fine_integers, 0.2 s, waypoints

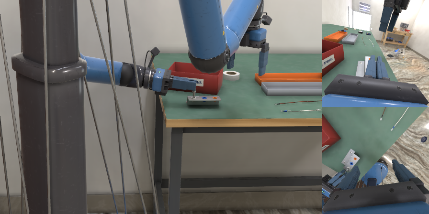R 528 -64 953, 4 1 -100, 19 -98 -1, 94. L 454 83 875, 64 -76 -10, -76 -64 1, 7. Camera -748 -989 1416, 66 66 -36, 72 -70 3
52820,-6419,95270,-31173,-3035,-587,9400,45411,8290,87549,18023,-8298,16216,686

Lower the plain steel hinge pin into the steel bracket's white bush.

52788,-6423,95296,-31172,-3035,-596,9400,45493,8371,87421,18037,-8303,16220,12
